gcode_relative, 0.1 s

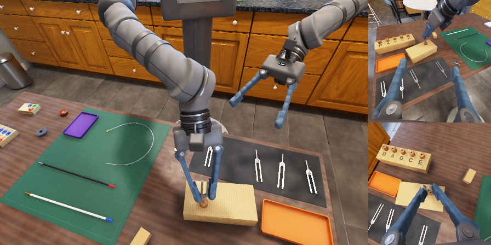R 818 -45 117, 57 7 -82, 14 -99 1, 14. L 625 111 175, 60 -59 -54, -74 -66 -10, 124. Camera 991 -72 557, -67 -2 -74, 3 100 -5

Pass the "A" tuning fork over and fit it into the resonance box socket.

T1 G91 G1 X0.1 Y-0.2 Z-1.5 A0.0 B0.0 C0.0 S0.0
T2 G91 G1 X0.0 Y-0.1 Z0.0
